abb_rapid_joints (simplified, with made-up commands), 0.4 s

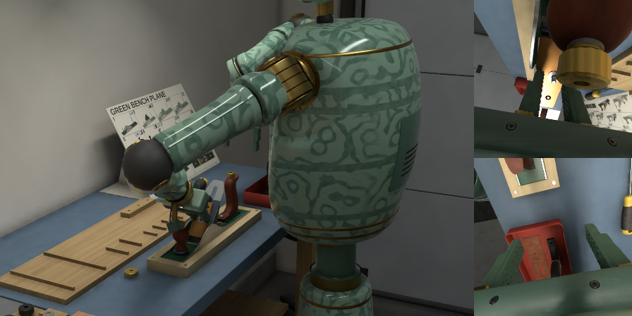R joints 102 47 -111 131 109 -88 20, 374 -177 1073, 1 1 -100, 100 0 1, 80. L joints 58 59 -95 121 93 -34 146, 346 106 966, 0 -72 -70, 100 -1 1, 24. Torso joints 457. Base. Camera -453 1501 1616, 43 -85 -30, -89 -45 0
T_ROB_R: MoveAbsJ [102.4,47.0,-111.3,131.1,109.0,-88.4,19.8], v10, fine, tool0;
T_ROB_R: g_MoveTo 79.9;
T_ROB_L: MoveAbsJ [58.3,58.9,-95.3,120.5,93.2,-34.5,146.1], v10, fine, tool0;
T_ROB_L: g_MoveTo 24.1;
Set_torso [456.8];
Set_base [0.0,0.0,0.0];

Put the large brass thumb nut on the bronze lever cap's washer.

T_ROB_R: MoveAbsJ [102.4,47.1,-111.3,131.1,109.0,-88.4,19.7], v10, fine, tool0;
T_ROB_L: MoveAbsJ [58.7,59.7,-95.2,121.3,93.7,-34.9,146.5], v10, fine, tool0;
T_ROB_L: g_MoveTo 29.1;
